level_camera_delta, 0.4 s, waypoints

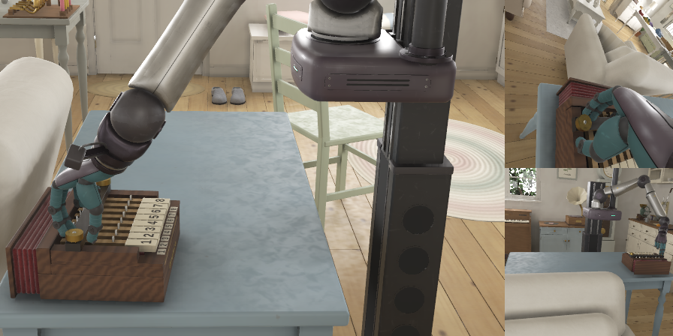R -260 529 1072, 0 100 1, -85 0 52, 35, tips 15 22 124, 24 72 126, 7 72 125, -10 40 66, -21 40 59. Base. Camera 1431, 1 36 93, 100 -2 0

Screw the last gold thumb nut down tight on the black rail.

R493501499500500500491t500507500i500500500m500494500r500500500l500500500 B500500500
